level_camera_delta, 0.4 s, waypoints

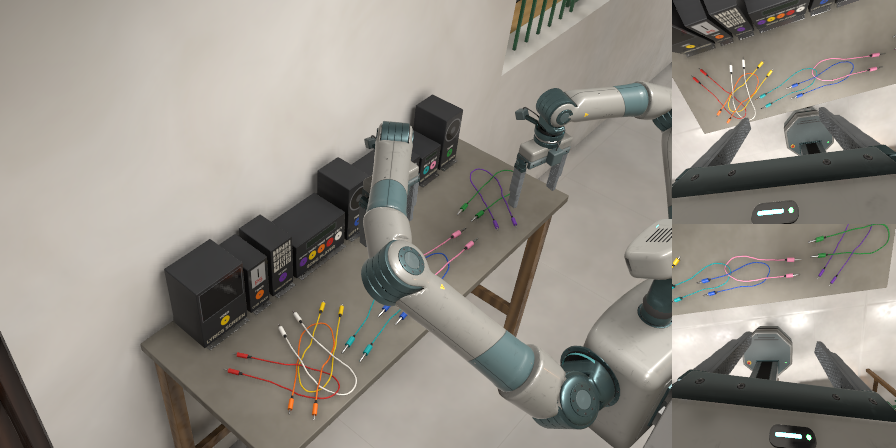R 518 1237 1427, -1 100 1, 85 0 53, 118. L 144 1223 1280, 0 100 0, 76 0 65, 128. Base. Camera 1580, 1 69 73, 100 -2 0

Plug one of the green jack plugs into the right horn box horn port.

R522536537507589501486 L500500500500500500500
